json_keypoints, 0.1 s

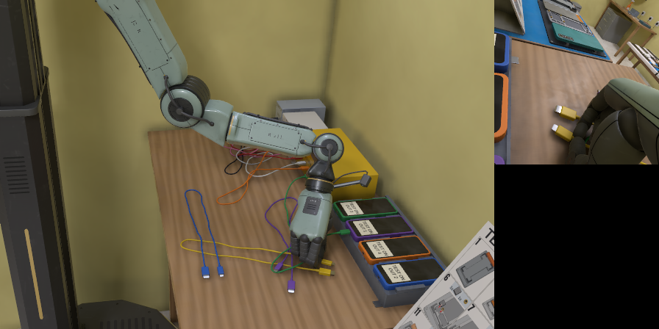R 530 -291 -3, 10 -5 -99, -60 -80 -2, 0, tips 22 47 128, 25 64 130, 8 52 86, -13 48 76. Base. Camera 127 -1262 830, 20 85 -49, 98 -20 5
{"arm": {"points": [518.5, -285.5, 116.7, 536.4, -283.1, -2.3, 524.3, -299.0, -2.8], "thumb": [22.5, 47.4, 128.0], "index": [25.0, 64.4, 129.9], "middle": [8.1, 52.3, 85.6], "ring": [-13.4, 48.4, 76.3]}, "base": [0.0, 0.0, 0.000]}

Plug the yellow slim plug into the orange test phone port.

{"arm": {"points": [518.7, -285.6, 130.2, 536.6, -283.2, 11.2, 524.5, -299.2, 10.7], "thumb": [24.5, 63.0, 118.9], "index": [28.0, 48.9, 120.4], "middle": [8.1, 52.3, 81.5], "ring": [-13.4, 48.4, 73.8]}}
